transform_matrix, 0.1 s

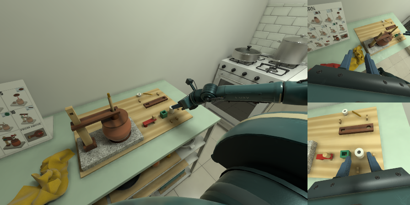R 465 -430 92, 68 13 -72, 18 -98 -1, 46. L 399 279 390, 57 -41 -71, -58 -81 0, 36. Base. Head -32 39. Camera 102 -46 520, 66 -42 -63, -54 -84 0
right matrix: 0.714 0.178 0.677 0.465 0.125 -0.984 0.127 -0.430 0.689 -0.006 -0.725 0.092; gripper: 0.046
left matrix: 0.578 -0.580 0.574 0.399 -0.414 -0.815 -0.405 0.279 0.703 -0.003 -0.711 0.390; gripper: 0.036
base: 0.000 0.000 0.000
head: -0.565 0.676

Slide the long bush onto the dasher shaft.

right matrix: 0.715 0.180 0.676 0.469 0.127 -0.984 0.127 -0.430 0.688 -0.004 -0.726 0.090
